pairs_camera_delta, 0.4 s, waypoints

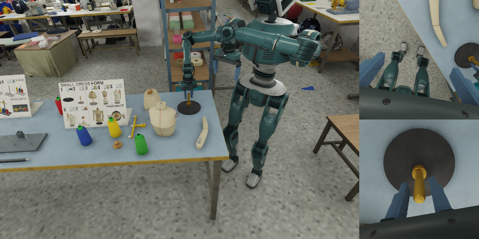R 62 -158 1469, 6 77 63, 96 -21 18, 34. L 228 -223 1051, 5 77 63, -72 -41 56, 110. Base. Camera 906, -5 -77 -63

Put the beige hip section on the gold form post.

R: position x=-33 y=-56 z=-33 rotation rx=+0.1 ry=+1.8 rz=+1.7 grip=+4 | L: position x=+0 y=+0 z=+0 | base forward=+0 left=+0 turn_left=+0.0
